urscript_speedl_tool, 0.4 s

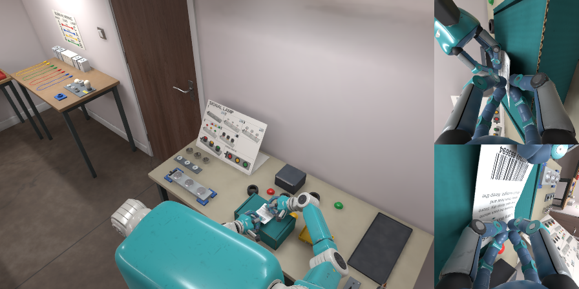R 165 1143 878, -63 64 43, 3 -54 84, 8, tips 0 -9 121, 11 0 123, 0 12 123, -7 0 121. L 103 1129 806, 68 42 60, 27 61 -74, 10, tips 0 14 121, 9 0 121, 0 -10 121, -14 0 123. Base. Camera 1237, -4 65 76, 100 7 0

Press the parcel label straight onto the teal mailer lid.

speedl(in_tool([0.000, 0.000, 0.000, 0.00, 0.00, 0.00]), a=5) # right
rq_move(227) # right
set_thumb([0.000, -0.005, 0.003]) # right
set_index([0.003, 0.000, 0.000]) # right
set_middle([0.000, 0.003, 0.001]) # right
set_ring([-0.011, 0.000, 0.004]) # right
speedl(in_tool([-0.036, -0.052, -0.027, -0.46, -0.17, 0.22]), a=5) # left
rq_move(176) # left
set_thumb([0.000, 0.029, 0.003]) # left
set_index([0.033, 0.000, 0.005]) # left
set_middle([0.000, -0.032, 0.003]) # left
set_ring([-0.032, 0.000, 0.004]) # left
set_base([0.000, 0.000, 0.000])
